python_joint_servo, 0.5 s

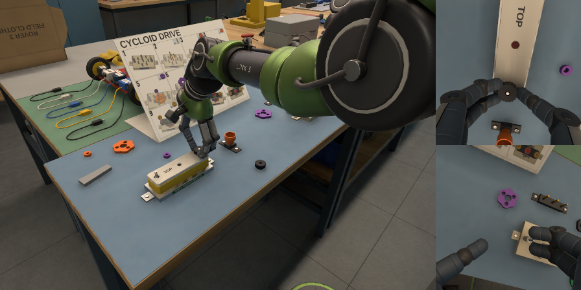R joints 31 -18 109 33 -95 37, 392 -317 131, 45 -13 -88, 21 -95 25, 49, tips 0 -34 131, 12 33 132, -12 33 132. L joints -28 7 74 -17 -47 -152, 504 18 62, -5 2 -100, 99 -14 -6, 18, tips 0 19 145, 12 -16 146, -12 -16 146. Torso joints 826. Base. Camera 151 449 449, 47 -68 -56, -83 -56 0
right.servo_j([0.534, -0.321, 1.905, 0.575, -1.657, 0.647])
right.gripper.move(0.049)
right.move_thumb(0.000, -0.034, 0.131)
right.move_index(0.012, 0.033, 0.132)
right.move_middle(-0.012, 0.033, 0.132)
left.servo_j([-0.496, 0.116, 1.300, -0.299, -0.827, -2.659])
left.gripper.move(0.018)
left.move_thumb(0.000, 0.019, 0.145)
left.move_index(0.012, -0.016, 0.146)
left.move_middle(-0.012, -0.016, 0.146)
torso.move(0.826)
base.move(0.000, 0.000, 0.000)

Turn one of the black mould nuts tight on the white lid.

right.servo_j([0.533, -0.321, 1.905, 0.575, -1.657, 0.648])
right.move_thumb(0.000, -0.033, 0.130)
left.servo_j([-0.468, 0.101, 1.317, -0.153, -0.778, -2.888])
left.gripper.move(0.004)
left.move_thumb(0.000, 0.005, 0.140)
left.move_index(0.012, -0.008, 0.143)
left.move_middle(-0.012, -0.008, 0.143)
